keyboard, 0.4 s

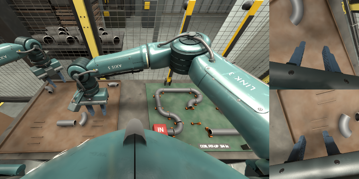R -157 397 212, 2 99 -17, -100 1 -5, 41. L -421 397 396, 1 100 -1, 65 0 76, 41. Base. Head 0 49. Camera 470, 0 75 66, 100 0 0

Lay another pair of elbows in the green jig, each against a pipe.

R> a9 f1 s2 q1 L> a10 f1 q2
